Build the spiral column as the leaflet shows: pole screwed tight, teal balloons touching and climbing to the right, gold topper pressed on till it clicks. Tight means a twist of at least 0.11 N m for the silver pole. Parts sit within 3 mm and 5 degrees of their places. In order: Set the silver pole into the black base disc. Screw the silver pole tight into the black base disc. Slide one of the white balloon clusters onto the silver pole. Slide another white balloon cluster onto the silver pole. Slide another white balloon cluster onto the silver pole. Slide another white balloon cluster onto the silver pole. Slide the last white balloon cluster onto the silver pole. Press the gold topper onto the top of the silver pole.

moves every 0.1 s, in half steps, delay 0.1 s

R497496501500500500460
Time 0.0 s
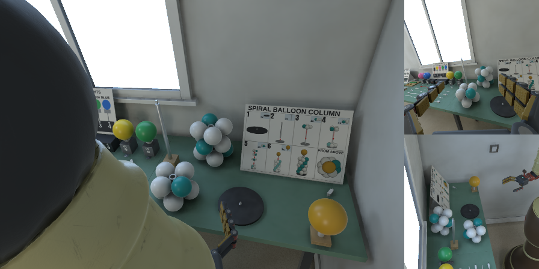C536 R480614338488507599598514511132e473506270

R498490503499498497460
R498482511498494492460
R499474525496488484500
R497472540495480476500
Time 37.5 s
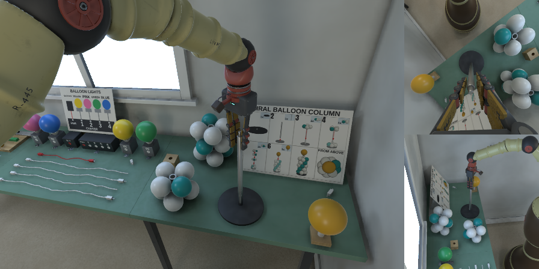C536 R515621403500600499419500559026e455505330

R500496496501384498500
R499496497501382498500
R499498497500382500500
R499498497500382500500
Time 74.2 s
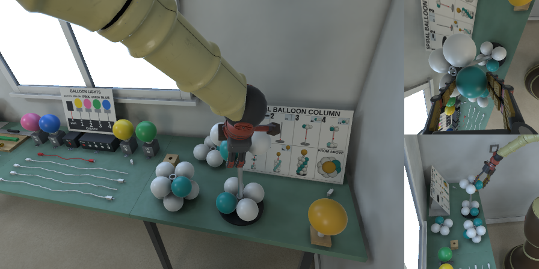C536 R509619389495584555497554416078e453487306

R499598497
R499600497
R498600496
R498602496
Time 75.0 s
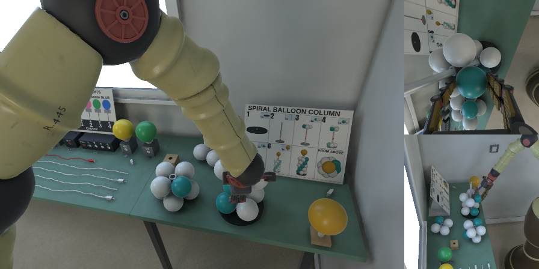C536 R509660389494584555497555416078e474509322

R498558499e530550525
R497540498e522538518
R498526496e517530515
R497520498e515526514
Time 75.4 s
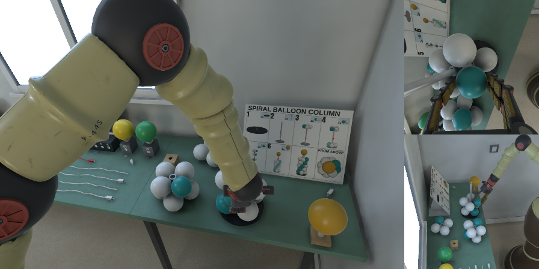C536 R509670389495583555497555416078e479516325

R498512499e510518511
Re506510506
hold
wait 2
R500498500500500500514
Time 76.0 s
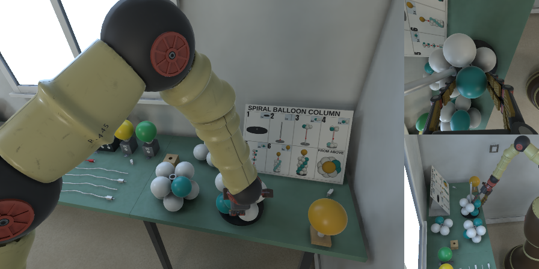C536 R509672389495584555497555416078e479518326

R500498500500500500511
hold
hold
hold
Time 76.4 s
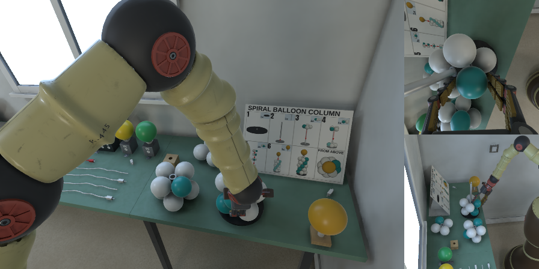C536 R509672389495584555497555416089e479518326

hold
R496494495
R498482487
R494466478
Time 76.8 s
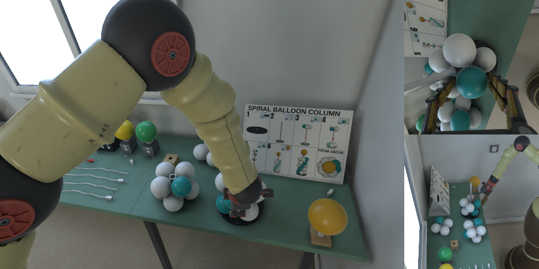C536 R509672388495584555497555416089e479517325

R479446473501504498500
R451436473503508499500
R425440485504512498500
R407454500504514498500
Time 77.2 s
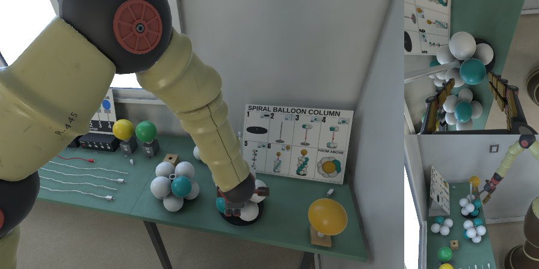C536 R501660384499583556493556418089e470506320

R396472515504516498500
R393480523505516499500
R392486524505518499500
R393486523505518499500e422488526
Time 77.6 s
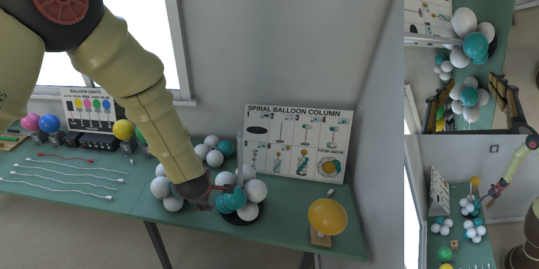C536 R480656388507581559485559421089e453501322

R392488522505518499500e422490530
R393488520505518499500
R394492514503518499500
R394490506501520498500
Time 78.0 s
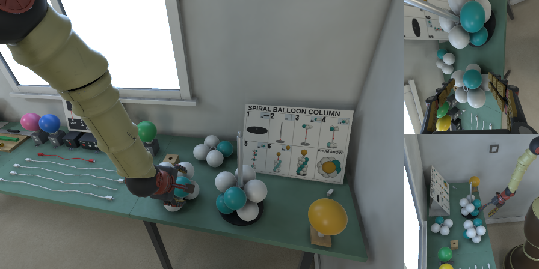C536 R458654392516579559476561425089e435498326

R392494501504520498500
R393498504507522497500
R404508513507522497500
R420516520507522497500
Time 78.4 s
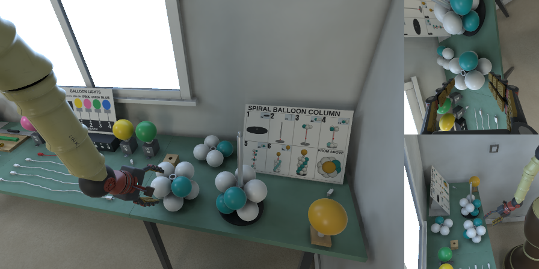C536 R437654393528576558466564431089e416499332

R456522523505516496500
R487524518504510498500
R504514509
R504502500502502501500
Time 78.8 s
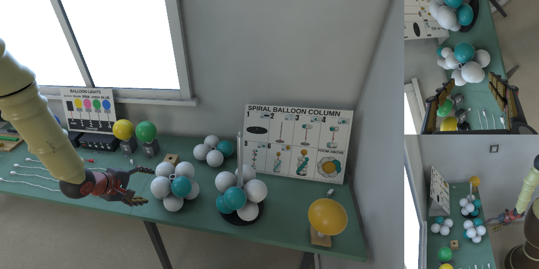C536 R432659397534574557462567436089e409505339

hold
hold
hold
hold
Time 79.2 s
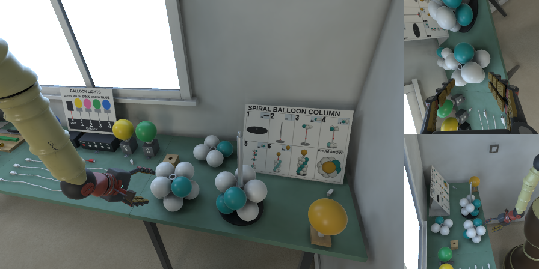C536 R432659397534574558462567436089e408505339

hold
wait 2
R502496497
R502496497
hold
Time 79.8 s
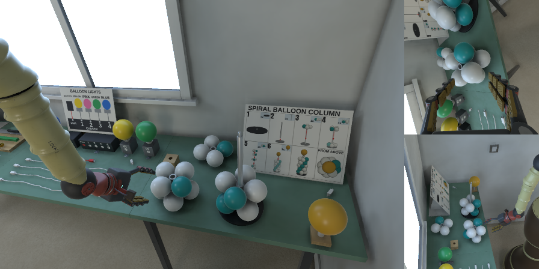C536 R432659397534574558462567436089e409505339

hold
R506508506
R510520515
R515534525
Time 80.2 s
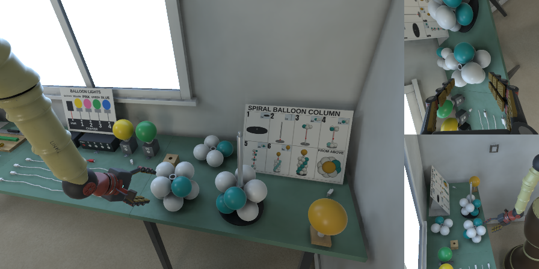C536 R433661399534574557462567436089e409507341

R518540532500498500500
R519540530
R520536526
R515526518
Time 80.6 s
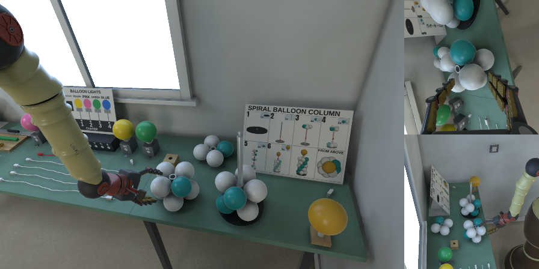C536 R437670406534574557462567436089e412515349

R511520513
R509514512
R508514510
hold
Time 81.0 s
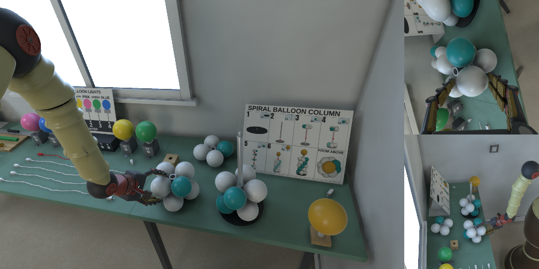C536 R439674409534574558462567436089e414519353

R502500501
hold
hold
hold
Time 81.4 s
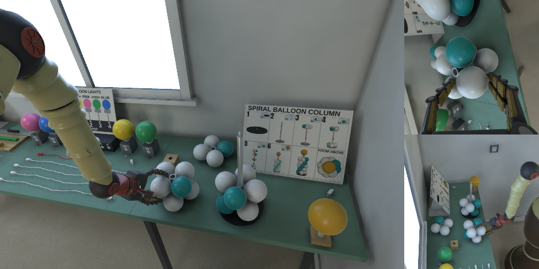C536 R439674409534574558462567436089e414519353

R499498497500500500482
hold
hold
hold
hold
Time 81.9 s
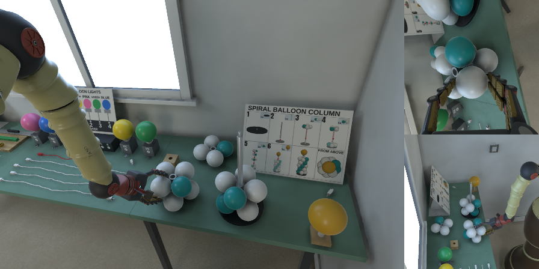C536 R439675409534574558462567436080e414520353

hold
hold
R500496496500500500492
R500486496
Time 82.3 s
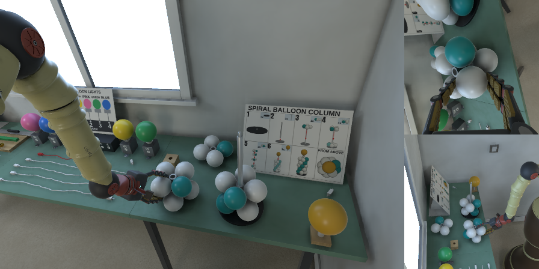C536 R439675409534574558462567436078e414520353

R499468497
R501440498
R504414498502500501500
R512398496504502505500
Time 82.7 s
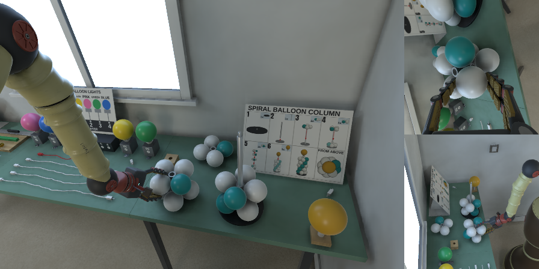C536 R439667409534575558462567436078e414511346

R523390497508506510500
R532390498511506513500
R538390499512506514500
R542390500512506514500
